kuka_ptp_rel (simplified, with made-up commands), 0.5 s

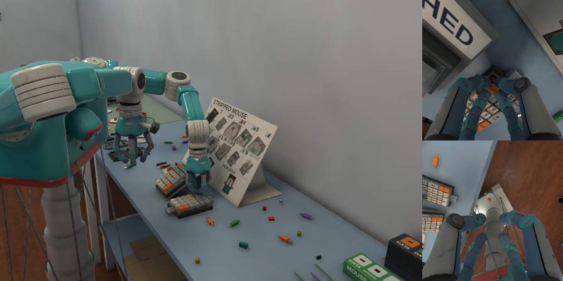R joints 105 66 -83 129 -70 81 69, 336 -185 262, 1 -1 -100, -97 -24 -1, 29, tips 0 -21 123, 22 0 123, 0 21 123, -21 0 123. L joints 80 27 -86 82 -96 74 109, 472 62 46, 1 -1 -100, 80 60 0, 12, tips 0 13 124, 13 0 123, 0 -12 124, -12 0 124. Torso joints 434. Base. Camera 660 -1132 702, -11 92 -37, 99 12 1

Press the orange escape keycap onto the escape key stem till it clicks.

L: GRIP(21.9)
L: SET_thumb({thumb_x 0.0, thumb_y 11.7, thumb_z 3.3})
L: SET_index({index_x 13.8, index_y 0.0, index_z 4.5})
L: SET_middle({middle_x 0.0, middle_y -13.7, middle_z 4.5})
L: SET_ring({ring_x -13.8, ring_y 0.0, ring_z 4.5})
